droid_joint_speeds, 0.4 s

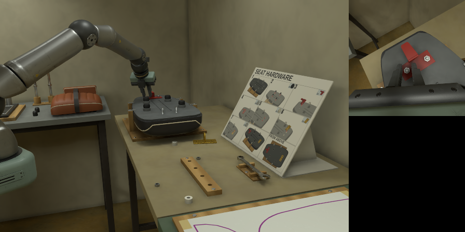R joints 5 57 28 60 -17 38 -16, 807 153 122, 44 26 -86, 53 -85 1, 21. Torso joints 508. Base. Camera -273 -1050 418, 70 67 -25, 68 -73 -4

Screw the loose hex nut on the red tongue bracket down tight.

[0.11, 0.14, 0.23, -0.18, 0.03, 0.22, -0.50, 1.00, 0.000, 0.000, 0.000, 0.000]
